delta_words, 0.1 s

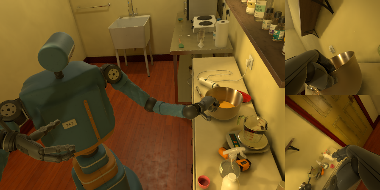R -322 458 472, 75 19 63, 54 35 -76, 96, tips 17 -13 122, 29 106 124, 6 107 125, -18 107 121. L 323 775 908, 53 79 31, -50 59 -64, 0, tips 17 -42 123, 25 -59 125, 6 -58 125, -13 -40 66. Camera 885, -7 57 82, 99 13 0

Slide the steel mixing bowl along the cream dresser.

R right 0 tipaway 0 L left 17 up 1 near 17 tipaway 0t505470483i498519491m500518490r500500497
